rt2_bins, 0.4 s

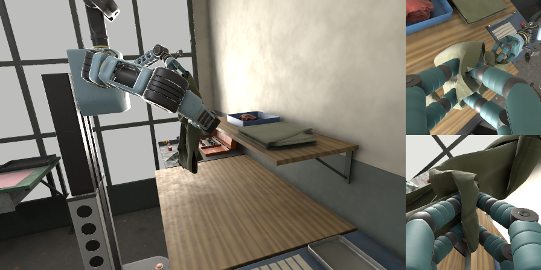R 411 -5 422, 0 100 -1, 58 1 81, 0, tips 20 -8 132, 19 7 133, -19 1 130, -19 -13 131. L 406 194 608, 39 -64 -66, -59 -72 35, 0, tips 18 -2 129, 19 -17 131, -19 -20 129, -19 -4 127. Base. Camera 189 -989 589, 24 94 -25, 96 -27 -8

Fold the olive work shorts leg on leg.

0 127 117 155 127 84 125 255 128 128 128 128 128 128 128 128 128 128 128 128 127 144 107 118 138 119 255 128 128 128 128 128 128 128 128 128 128 128 128 128 128 128
